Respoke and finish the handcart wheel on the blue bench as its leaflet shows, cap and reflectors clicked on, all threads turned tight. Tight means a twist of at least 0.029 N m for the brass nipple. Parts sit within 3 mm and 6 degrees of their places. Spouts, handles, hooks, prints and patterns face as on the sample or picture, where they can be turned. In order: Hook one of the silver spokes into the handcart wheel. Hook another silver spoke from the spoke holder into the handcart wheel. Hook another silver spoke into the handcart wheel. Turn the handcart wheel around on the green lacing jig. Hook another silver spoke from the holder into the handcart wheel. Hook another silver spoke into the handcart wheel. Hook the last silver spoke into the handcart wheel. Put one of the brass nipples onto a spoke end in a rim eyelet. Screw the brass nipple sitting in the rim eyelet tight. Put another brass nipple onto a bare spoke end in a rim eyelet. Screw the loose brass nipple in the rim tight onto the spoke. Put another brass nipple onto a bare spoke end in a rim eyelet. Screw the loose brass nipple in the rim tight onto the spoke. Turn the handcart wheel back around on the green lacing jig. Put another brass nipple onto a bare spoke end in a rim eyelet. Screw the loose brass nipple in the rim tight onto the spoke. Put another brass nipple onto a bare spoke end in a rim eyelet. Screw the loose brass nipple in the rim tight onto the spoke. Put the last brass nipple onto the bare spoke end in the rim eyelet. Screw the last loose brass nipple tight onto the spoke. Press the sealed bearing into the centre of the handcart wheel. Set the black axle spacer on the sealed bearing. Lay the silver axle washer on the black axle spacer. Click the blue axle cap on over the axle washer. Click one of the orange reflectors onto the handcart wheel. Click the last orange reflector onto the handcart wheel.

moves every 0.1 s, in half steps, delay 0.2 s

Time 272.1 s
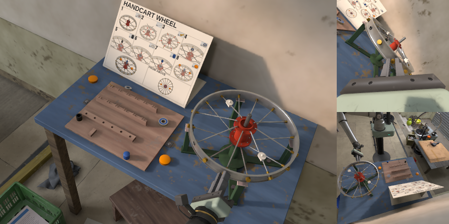C549 R561703369543501590553419475012e519640253

R500500500500500500500
hold
hold
R500500500500500500507
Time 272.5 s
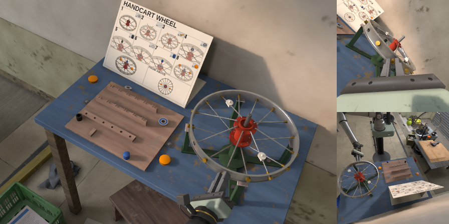C549 R561703369544501590556422473012e519641252

hold
hold
hold
R500502500500500497500
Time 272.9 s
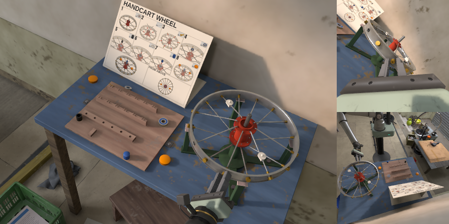C549 R561703369544501590556422473019e519642252

R500502497494500485500
R498500496485500467500
R498498499473500442500
R500500500464500421500
R500500500459498412500e503464534
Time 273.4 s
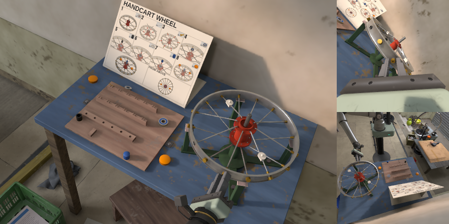C549 R561703369544500590546414478019e519640253

R501500498457500410500
R501500498458500409500
R500500503460498410500
R502500501459500412500
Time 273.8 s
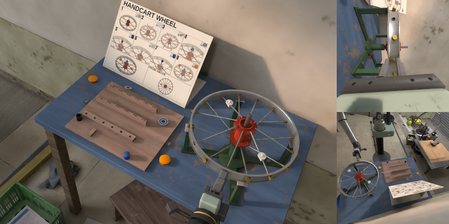C549 R561703369544501590485402508019e520633260

R500500500458500409500
R500500500458500409500
R500500500458500409500e499478536
R499500502459500412500
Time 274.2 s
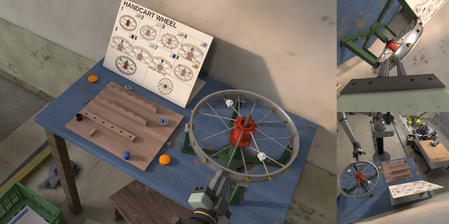C549 R561703369543500590427441535019e521626270

R500500500459500412500
R500500500458500409500
R500500500458500409500
R500500500458500409500
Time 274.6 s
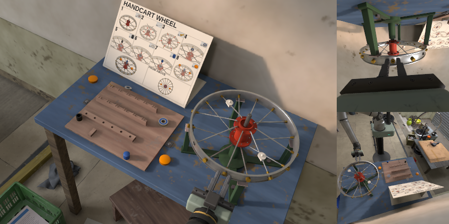C549 R561703369543501590411513543019e521621279

R500498500458498409500e495488535
R500500500459498412500
R502502501459500412500
R500500503460500410500
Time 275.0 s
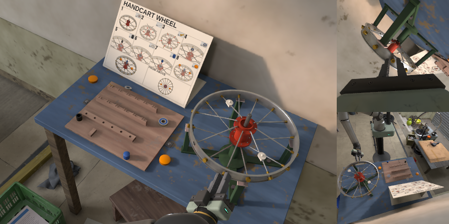C549 R561703369543501590444578526019e520618288

R500500500460500410500
R500500500462500417500
R499500502466500425500e493496531
R502500501473500442500
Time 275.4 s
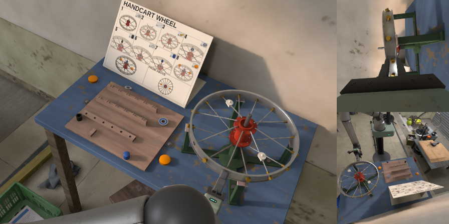C549 R561703369543501590507600496019e518616298

R503500503482500459500
R502500504491500480500
hold
R500500500500500500500
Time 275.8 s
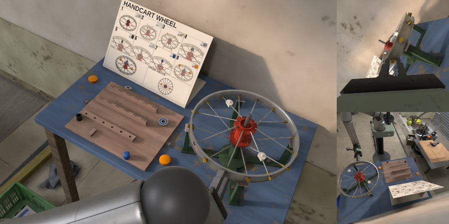C549 R561703369543501590550583476019e517615304

hold
R500500500500500500491
R500500500
hold
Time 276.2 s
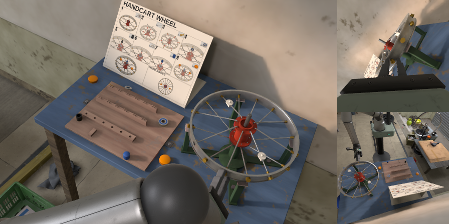C549 R561703369543501590552582474019e517615304

hold
R500500500502500504500
R500500500511500522500
R500500500519500544500
R500502500530500568500
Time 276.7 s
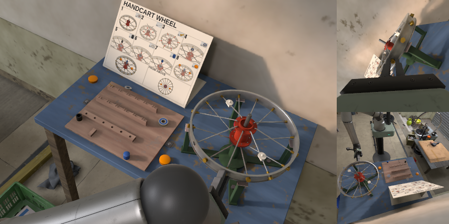C549 R561703370543500590549584476012e517615304

R500502500540502584500
R500500500542502591500e511510452
R500500500542500594500
R500500500542500594500
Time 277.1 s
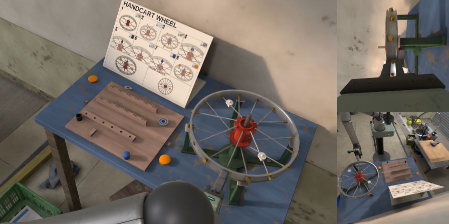C549 R561703369544500590498600501012e519616298

R500500500542500594500
R500500500542500594500
R500500500542502594500e505518453
R500500500543502592500
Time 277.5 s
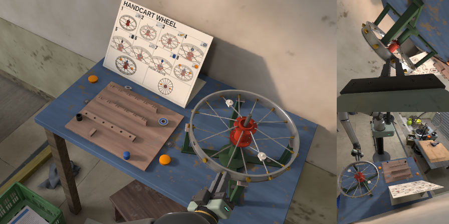C549 R561703369543501590434569531012e520618288

R500500500543502592500
R500500500542500594500
R500500500544500595500
R500500500543502592500
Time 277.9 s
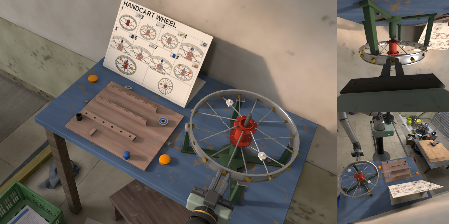C549 R561703369544501590410497544012e521622278

R500500500543502592500
R500500500543500592500e499530450
R500500500542500594500
R500500500544502595500
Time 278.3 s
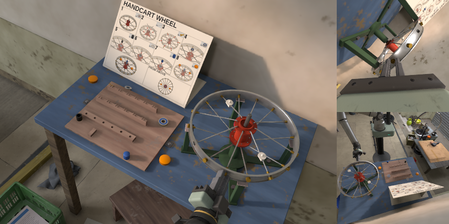C549 R561703369543501590439427530013e521627269

R500500500543502592500
R500500500538500583500
R500500500531500569500
R502500501523502550500
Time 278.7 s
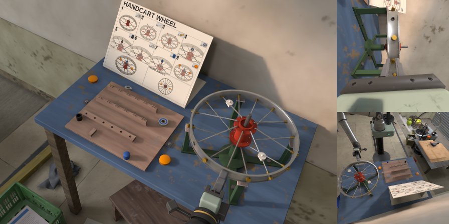C549 R561703369543500590502400499013e521634259

R503502500516502534500
R503502500509500518500
hold
hold
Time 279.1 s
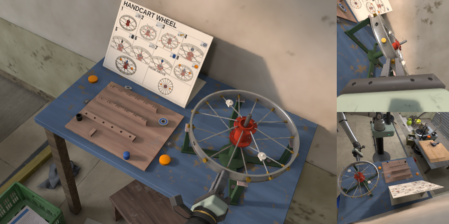C549 R560703370543500590535408483012e520639254

R503502500504502514500
R503502500510502526500
R503502500512500530500
R503502500513500529500
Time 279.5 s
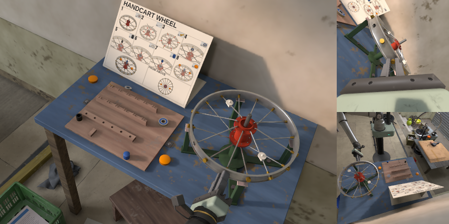C549 R561703369544500590543412480012e520640253

R502502501509500518500
hold
hold
R502502501499500502507
